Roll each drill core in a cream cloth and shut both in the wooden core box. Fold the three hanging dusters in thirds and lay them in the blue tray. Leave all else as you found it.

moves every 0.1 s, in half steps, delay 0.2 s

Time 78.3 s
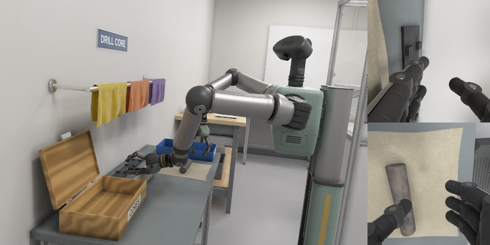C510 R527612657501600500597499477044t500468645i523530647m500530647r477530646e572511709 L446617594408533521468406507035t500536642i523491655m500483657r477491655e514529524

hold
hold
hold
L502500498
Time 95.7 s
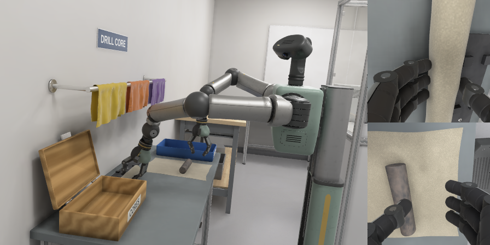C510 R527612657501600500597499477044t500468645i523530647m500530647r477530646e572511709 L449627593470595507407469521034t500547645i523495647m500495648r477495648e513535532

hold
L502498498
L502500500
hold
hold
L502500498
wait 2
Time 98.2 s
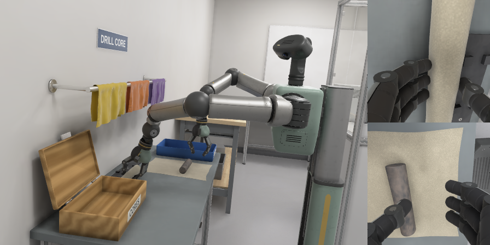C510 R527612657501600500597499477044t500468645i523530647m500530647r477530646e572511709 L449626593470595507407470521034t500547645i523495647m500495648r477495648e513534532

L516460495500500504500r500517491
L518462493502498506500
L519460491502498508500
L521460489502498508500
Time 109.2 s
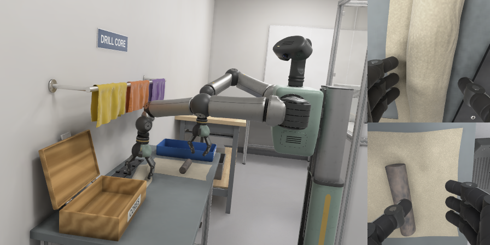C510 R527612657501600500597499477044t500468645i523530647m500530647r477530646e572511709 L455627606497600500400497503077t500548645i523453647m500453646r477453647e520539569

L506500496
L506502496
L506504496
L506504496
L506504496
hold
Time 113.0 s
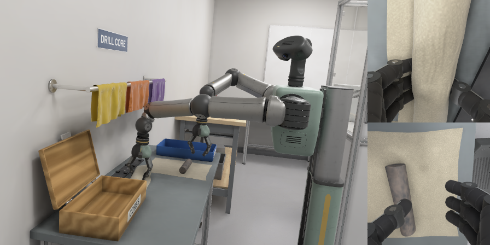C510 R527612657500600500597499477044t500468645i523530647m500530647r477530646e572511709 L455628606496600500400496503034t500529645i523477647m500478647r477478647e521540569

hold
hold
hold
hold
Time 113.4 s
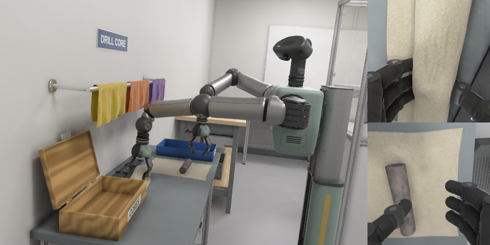C510 R527612657500600500597499477044t500468645i523530647m500530647r477530646e572511709 L455628606496600500400496503034t500530645i523477647m500478647r477478647e521540569

hold
hold
hold
hold
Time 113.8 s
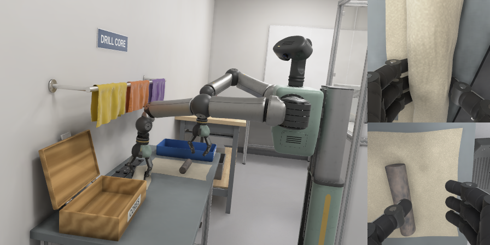C510 R527612657500600500597499477044t500468645i523530647m500530647r477530646e572511709 L455628606496600500400496503035t500530645i523475647m500477647r477480646e521539569

hold
hold
hold
hold
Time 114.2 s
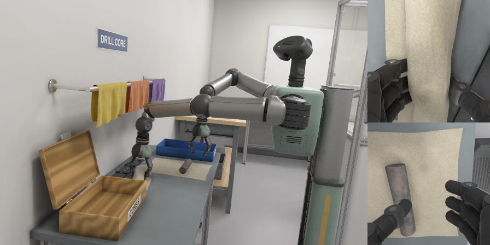C510 R527612657500600500597499477044t500468645i523530647m500530647r477530646e572511709 L455628606496600500400496503035t500529645i523474648m500477647r477480646e521540569

hold
hold
hold
hold
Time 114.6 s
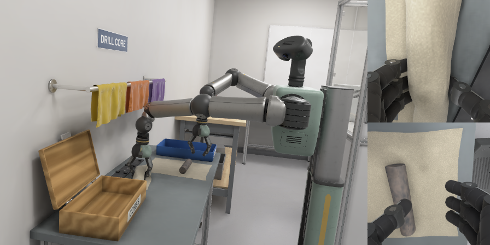C510 R527612657500600500597499477044t500468645i523530647m500530647r477530646e572511709 L455628606496600500400496503035t500529645i523474647m500477647r477479646e521539569

hold
hold
hold
hold
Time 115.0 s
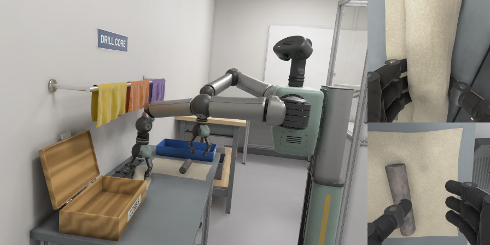C510 R527612657500600500597499477044t500468645i523530647m500530647r477530646e572511709 L455628606496600500400496503035t500529645i523474648m500477647r477479646e521539569

hold
hold
hold
hold
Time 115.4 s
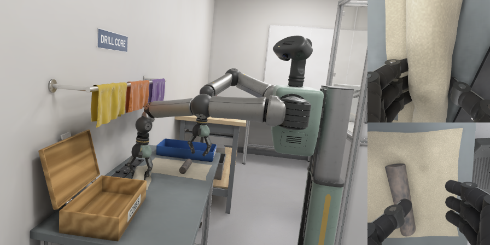C510 R527612657500600500597499477044t500468645i523530647m500530647r477530646e572511709 L455628606496600500400496503034t500529645i523474647m500477647r477479646e521540569

hold
hold
hold
hold
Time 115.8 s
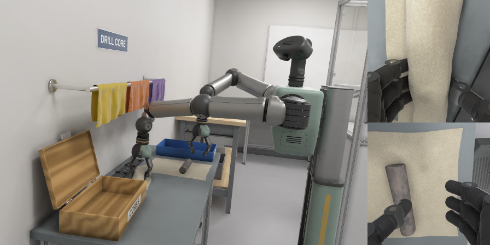C510 R527612657500600500597499477044t500468645i523530647m500530647r477530646e572511709 L455628606497600500400497503034t500529645i523474647m500476647r477478647e521540569

hold
L506500494
L508496495500500502500
L510492495500500504500
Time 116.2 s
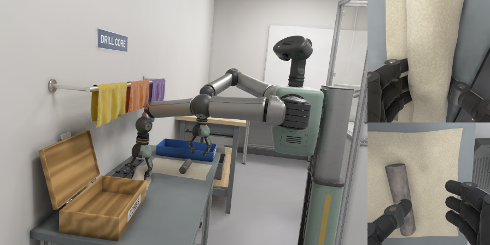C510 R527612657500600500597499477044t500468645i523530647m500530647r477530646e572511709 L455628606497600500400497503034t500528645i523474647m500476647r477478647e521540569

L508488495500500504500
L508482497500500504500
L508478497500500504500
L510480497502500504500
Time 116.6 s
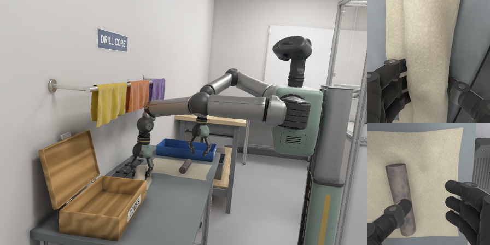C510 R527612657501600500597499477044t500468645i523530647m500530647r477530646e572512709 L455627606495600500400495503035t500529645i523473648m500476647r477479647e519537564

L508482495502500504500
L504486496
hold
hold
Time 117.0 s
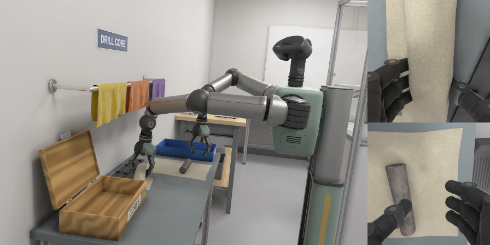C510 R527612657501600500597499477044t500468645i523530647m500530647r477530646e572511709 L456625606492600500400492503035t500529645i523473648m500476648r477479647e517534558

hold
hold
hold
hold
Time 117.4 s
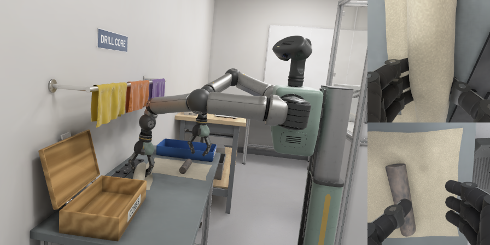C510 R527612657501600500597499477044t500468645i523530647m500530647r477530646e572511709 L456624606492600501400492503035t500529645i523474648m500476648r477479646e517534558

L506494498
hold
hold
hold
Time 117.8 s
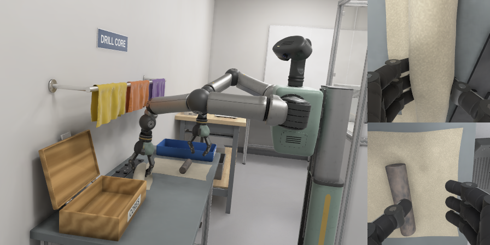C510 R527612657501600500597499477044t500468645i523530647m500530647r477530646e572511709 L456624606492600500400492503035t500529645i523474648m500476648r477478647e517534558

hold
hold
hold
hold
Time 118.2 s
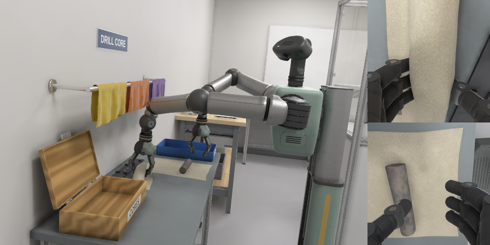C510 R527612657501600500597499477044t500468645i523530647m500530647r477530646e572511709 L456624606492600500400492503035t500529645i523475648m500476648r477478647e517534558

hold
hold
hold
hold
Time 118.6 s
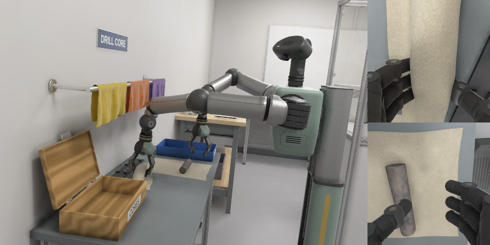C510 R527612657501600500597499477044t500468645i523530647m500530647r477530646e572511709 L456624606492600500400492503035t500529645i523476647m500476648r477477647e517534558

hold
hold
hold
hold
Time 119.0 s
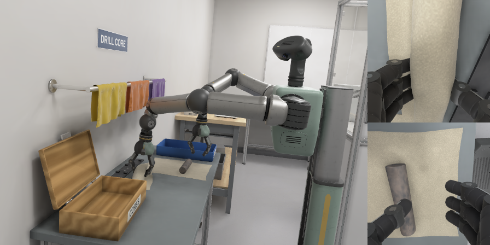C510 R527612657501600500597499477044t500468645i523530647m500530647r477530646e572511709 L456624606492600500400492503035t500529645i523476647m500476648r477476647e517534558

hold
hold
hold
hold
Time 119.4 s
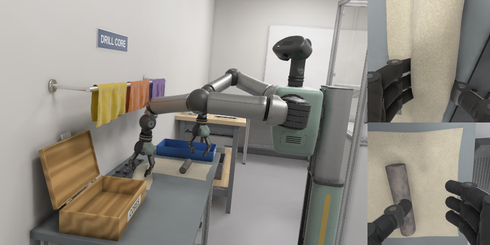C510 R527612657501600500597499477044t500468645i523530647m500530647r477530646e572511709 L456624606492600500400492503035t500529645i523477647m500476648r477476647e517534558

hold
hold
hold
hold
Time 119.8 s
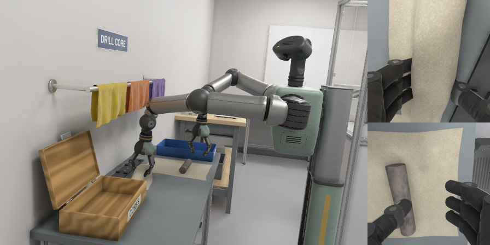C510 R527612657501600500597499477044t500468645i523530647m500530647r477530646e572511709 L456624606492600500400492503035t500529645i523478647m500476648r477475647e517534558

hold
hold
hold
hold
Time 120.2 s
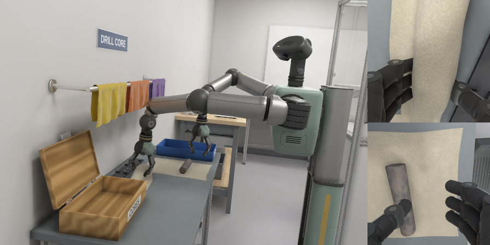C510 R527612657501600500597499477044t500468645i523530647m500530647r477530646e572511709 L456624606492600500400492503035t500529645i523478647m500476648r477474648e517534558

hold
hold
hold
hold
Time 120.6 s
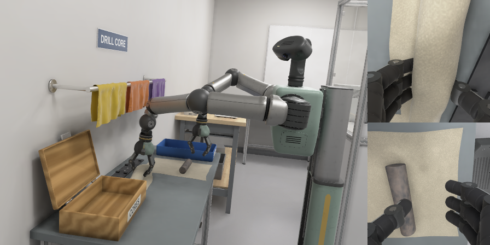C510 R527612657501600500597499477044t500468645i523530647m500530647r477530646e572511709 L456624606492600500400492503035t500529645i523478647m500476648r477474648e517534558

hold
hold
hold
hold
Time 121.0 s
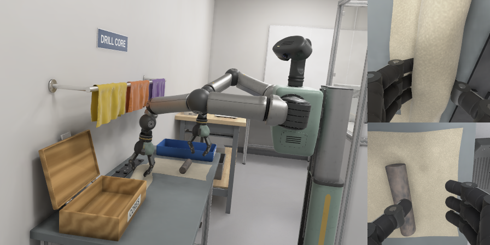C510 R527612657501600500597499477044t500468645i523530647m500530647r477530646e572511709 L456624606492600500400492503035t500529645i523478647m500476648r477474648e517534558

hold
hold
hold
hold
hold
